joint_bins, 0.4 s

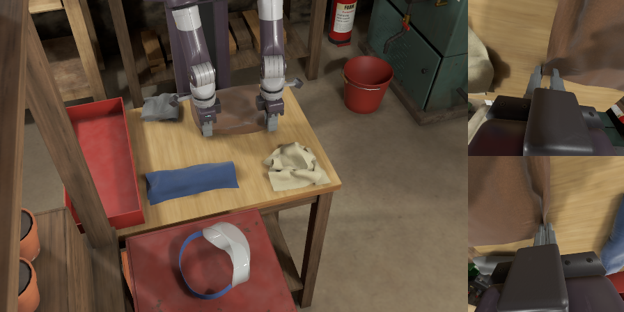R joints -11 75 6 70 0 29 -80, 530 -99 821, 0 0 -100, 100 1 0, 2. L joints -10 72 21 51 0 36 -79, 549 101 819, 0 0 -100, -100 0 0, 22. Torso joints 811. Base. Camera 1597 -250 1874, -66 14 -74, 24 97 -3

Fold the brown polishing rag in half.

128 128 128 128 128 128 128 3 129 152 108 101 127 151 128 60 128 128 128 128
